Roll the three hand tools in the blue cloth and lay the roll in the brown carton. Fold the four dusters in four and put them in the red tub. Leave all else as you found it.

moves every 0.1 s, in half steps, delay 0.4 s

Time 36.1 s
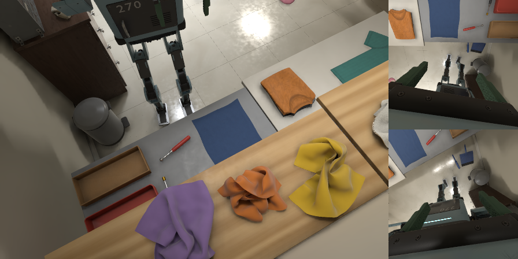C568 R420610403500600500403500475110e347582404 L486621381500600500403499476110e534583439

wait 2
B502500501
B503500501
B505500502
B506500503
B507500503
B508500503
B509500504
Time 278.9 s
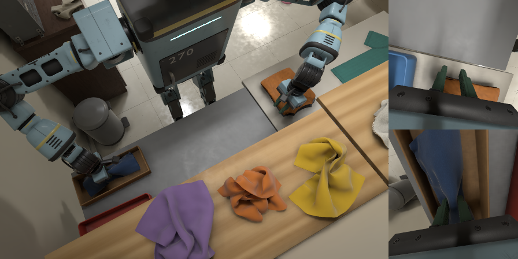C568 R392751304500600499545499411021e351642342 L577737366476596488454500589028e619662441

R500504500
hold
hold
hold
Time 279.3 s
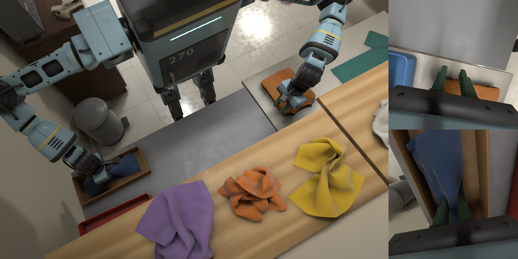C568 R392752304500600499545499411021e352643341 L577737366476596488454500589028e619662441

hold
hold
R500500500500500500521
hold
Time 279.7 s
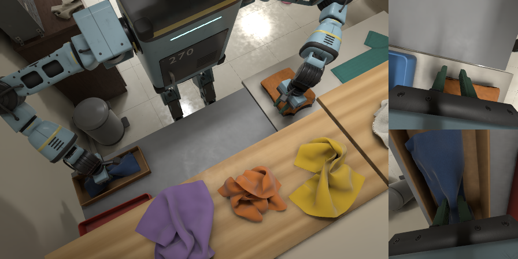C568 R392753304500600499545499411020e352643341 L577737366476596488454500589028e619662441

hold
hold
hold
hold
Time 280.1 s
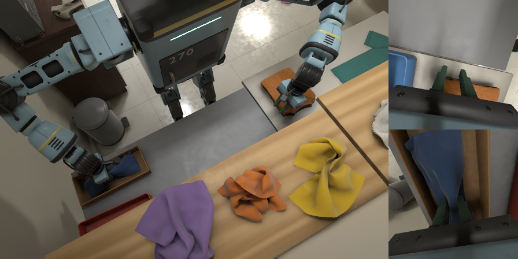C568 R392753304500600499545499411021e352643341 L577737366476596488454500589028e619662441

hold
hold
hold
hold
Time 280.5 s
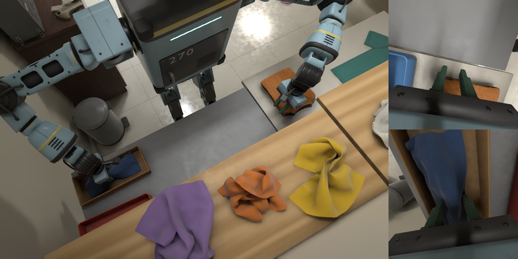C568 R392753304500600499545499411041e352643341 L577737366476596488454500589028e619662441

R500480500
R500460500
R501454498
R501454498
R501454498
R501456498500500503500e489494525
R504458495497500510500e495498512
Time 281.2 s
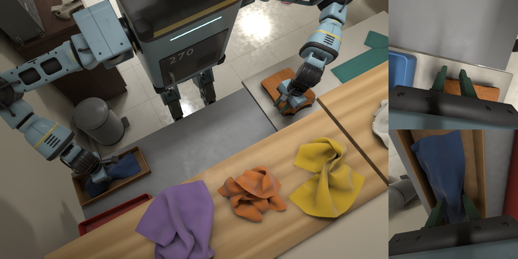C568 R392747304500600499545499411041e351641343 L577737366476596488454500589028e619662441

R505456491492500519500e499498502
R507456488488500524500
R509462486489500522500
R505476491493500515500
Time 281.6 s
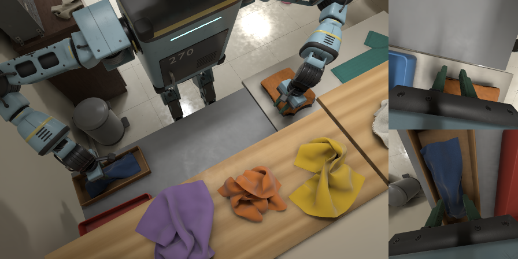C568 R393738303498600499545500411041e349638348 L577737366476596488454500589028e619662441

hold
R500500500
hold
R500504500501500498536
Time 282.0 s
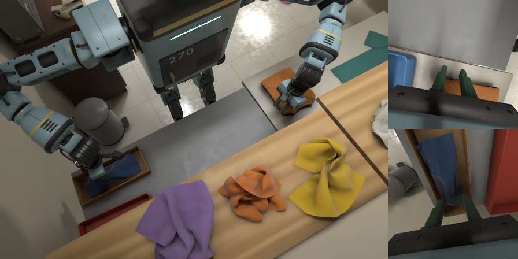C568 R394728301482598491545500411041e349638347 L577737366476596488454500589028e619662441

R499524502505500488500
R498546506510500479500
R494556508512500476500
R495552506511500478500
R496532505507500485500
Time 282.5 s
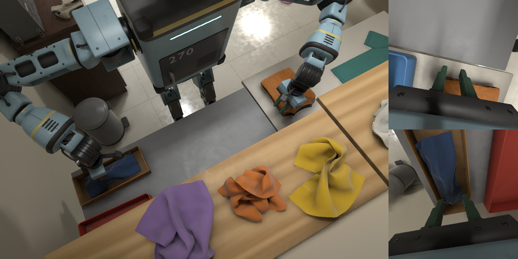C568 R394728301481598491545500411046e349639347 L577737366476596488454500589028e619662441

hold
R500500500
hold
hold
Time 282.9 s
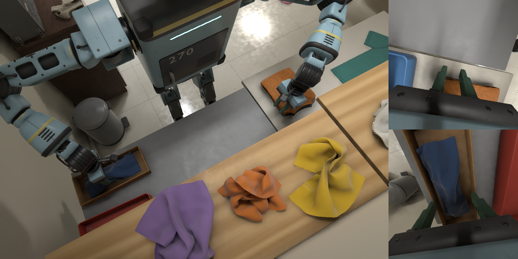C568 R393738302495600498545500411077e350639346 L577737366476596488454500589028e619662441

R500504500
R500510500
R500512500
R500512500
R499510502
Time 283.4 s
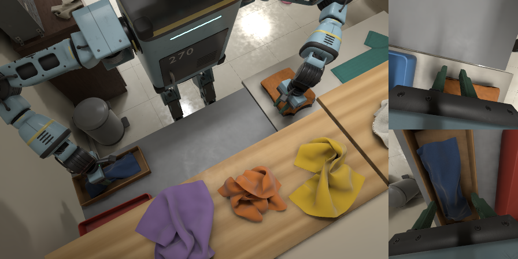C568 R393741302500600500545500411077e350639346 L577737366476596488454500589028e619662441

R499510502
R500512500
R500512500
R500510500
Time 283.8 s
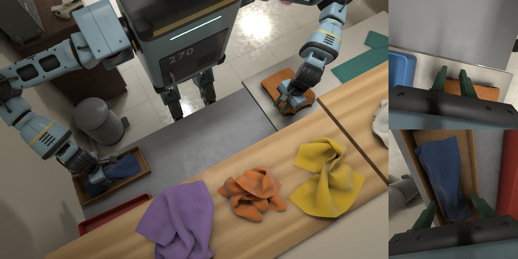C568 R393743302500600500545500411077e350640345 L577737366476596488454500589028e619662441

R500510500
R500512500
R500512500
R500510500
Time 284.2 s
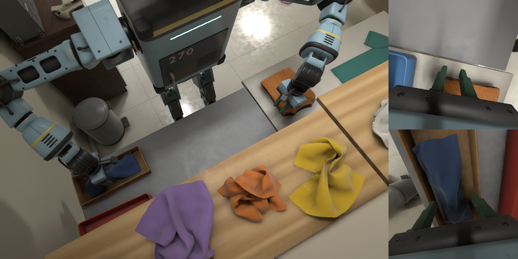C568 R393746302500600500545500411077e351641344 L577737366476596488454500589028e619662441

R500510500
R500512500
R500512500
R500510500
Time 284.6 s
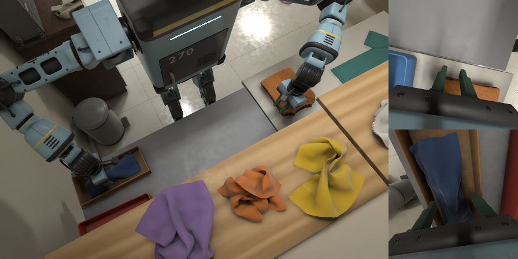C568 R393748302500600500545500411077e351642343 L577737366476596488454500589028e619662441

R500510500
R500512500
R499512502
R499510502
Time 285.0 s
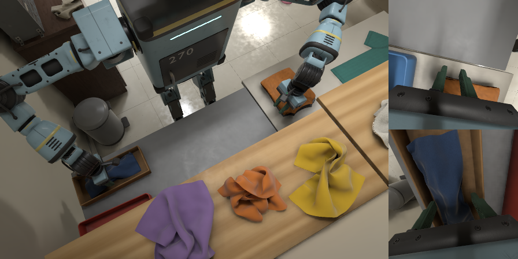C568 R393751302500600500545500411077e352643341 L577737366476596488454500589028e619662441

R500510500
R500508500
hold
hold
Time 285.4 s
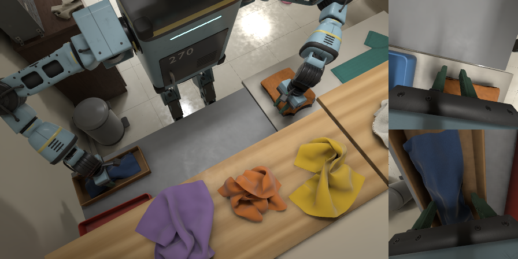C568 R393753302500600500545500411077e353644340 L577737366476596488454500589028e619662441

hold
hold
hold
R500502500
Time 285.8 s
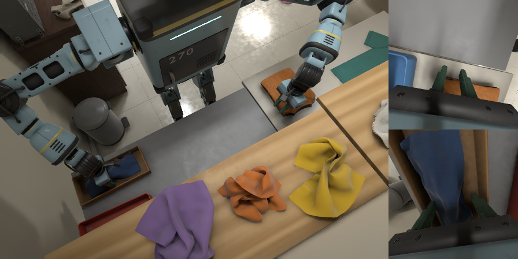C568 R393755303500600500545500411077e353644339 L577737366476596488454500589028e619662441

R500504500
R500506500
R501508498
R501508498
R500506500
R500506500
R500508500
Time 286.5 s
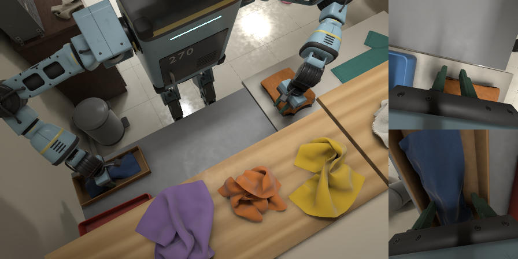C568 R393755302500600500545500411077e353645339 L577737366476596488454500589028e619662441

R500508500
R499506502
R499506502
R500506500
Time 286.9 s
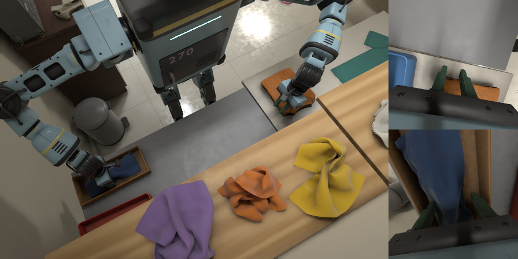C568 R393757302500600500545500411077e354645338 L577737366476596488454500589028e619662441

R500506500
R500508500
hold
hold
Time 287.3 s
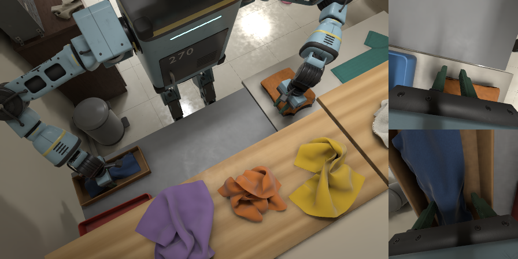C568 R393758302500600500545500411077e354646338 L577737366476596488454500589028e619662441

R500500500
R500500500
hold
hold
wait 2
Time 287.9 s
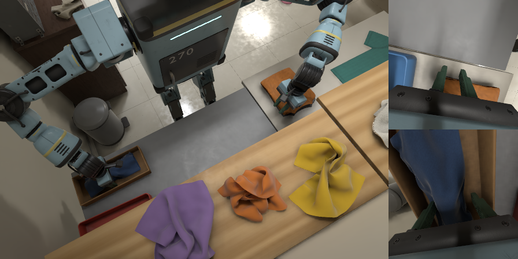C568 R393759302500600500545500411077e355647337 L577737366476596488454500589028e619662441

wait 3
R500502500500500500497
hold
hold
R501500498500500500497
hold
R501500498498500499497
hold
R500502500500500500497
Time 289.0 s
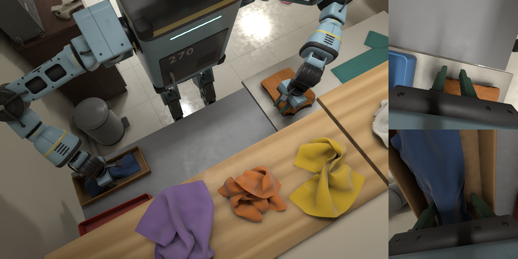C568 R393759303500600500545500411075e355647337 L577737366476596488454500589028e619662441

hold
R500500500500500500497
hold
R498502499500500500497
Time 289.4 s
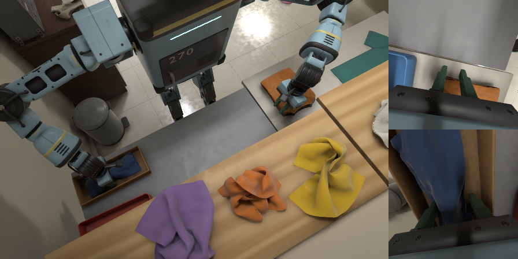C568 R393759302500600500545500411069e354647337 L577737366476596488454500589028e619662441

hold
R500500500500500500497
hold
R500500500498500499497
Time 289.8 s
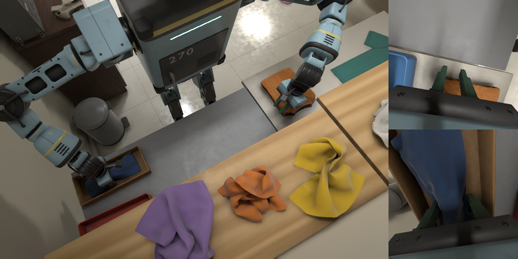C568 R393759303500600500545500411063e355647337 L577737366476596488454500589028e619662441

hold
R500502500500500500497
hold
R501500498500500500497
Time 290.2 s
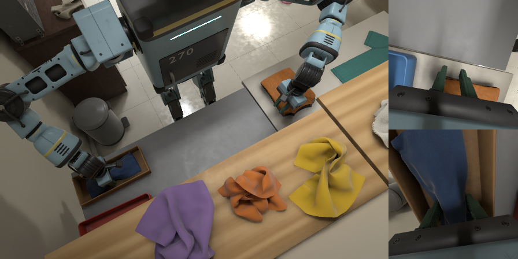C568 R393759302500600500545500411057e355647337 L577737366476596488454500589028e619662441

hold
R500502500500500500497
hold
R500500500500500500497
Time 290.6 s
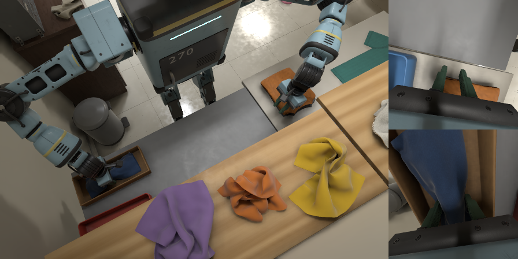C568 R393759303500600500545500411051e355647337 L577737366476596488454500589028e619662441

hold
R500502500500500500497
hold
hold
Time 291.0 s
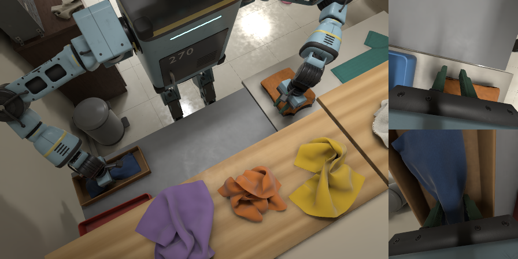C568 R393759302500600500545500411045e355647337 L577737366476596488454500589028e619662441

hold
hold
hold
hold
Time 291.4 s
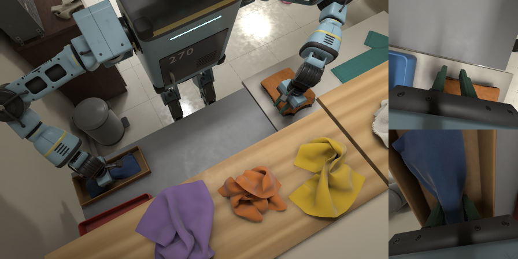C568 R393759303500600500545500411041e355647337 L577737366476596488454500589028e619662441

hold
hold
hold
hold
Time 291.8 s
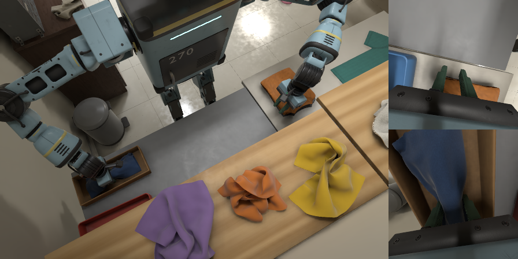C568 R393759303500600500545500411041e355647337 L577737366476596488454500589028e619662441

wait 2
R498500499500500500497
hold
R500502500500500500497
hold
R499502502500500500497
hold
R499502502500500500497
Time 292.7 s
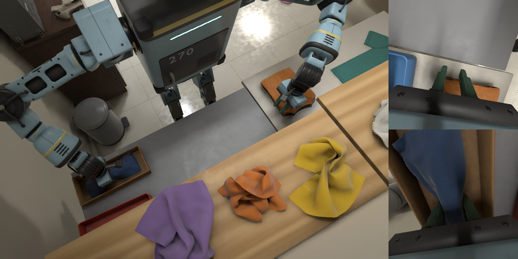C568 R393759302500600500545500411040e354647337 L577737366476596488454500589028e619662441

hold
hold
R499500502
hold
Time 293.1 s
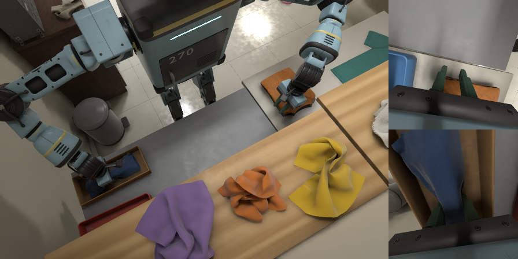C568 R393759302500600500545500411038e354647337 L577737366476596488454500589028e619662441

R500498500
R500496500
R500496500
R500496500
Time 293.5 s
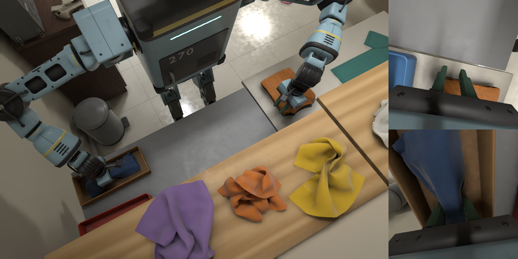C568 R393759303500600500545500411038e354646337 L577737366476596488454500589028e619662441

R502496501500500500497
R502494501
R500494500500498500497
R499496502500498500497
